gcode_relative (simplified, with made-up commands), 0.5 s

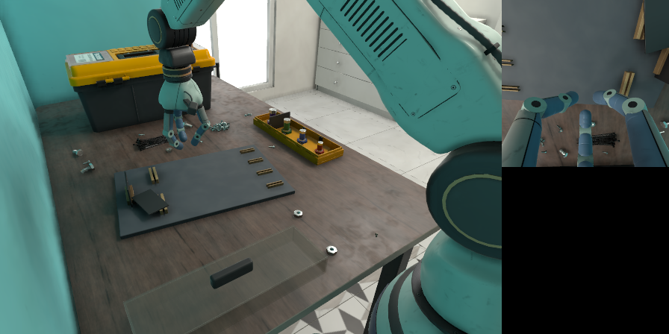R 515 -220 94, 2 -1 -100, 94 34 1, 25, tips 0 -20 146, 18 11 147, -18 10 147. Base. Camera 91 358 453, 34 -78 -53, -92 -40 -1

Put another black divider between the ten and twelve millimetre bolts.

G91 G1 X41.7 Y102.3 Z-1.4 A0.4 B1.0 C17.3 S24.4
